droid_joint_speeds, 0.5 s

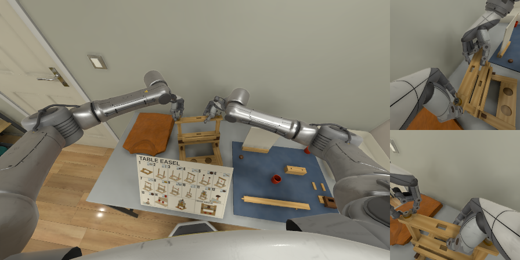R joints 41 47 -55 104 47 -51 75, 664 -120 246, -15 53 -83, 98 1 -17, 18, tips 14 26 134, 16 71 135, 7 49 68, -12 46 61. L joints 63 34 -66 92 65 -65 33, 665 25 269, -28 4 -96, -76 61 25, 12, tips 15 -31 134, 16 -71 136, 7 -47 80, -11 -43 71. Torso joints 883. Base. Camera 133 -10 825, 61 -6 -79, -11 -99 0

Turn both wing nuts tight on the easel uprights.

[0.00, 0.00, 0.00, 0.00, 0.00, 0.00, 0.00, 0.97, 0.000, 0.012, -0.005, 0.002, -0.010, -0.004, 0.000, 0.000, 0.000, 0.000, 0.000, 0.000, -0.06, 0.04, 0.00, 0.10, -0.17, 0.08, 0.05, 1.00, 0.004, -0.046, -0.022, 0.008, 0.046, -0.025, 0.000, 0.000, -0.009, 0.000, 0.000, -0.007, 0.000, 0.000, 0.000, 0.000]
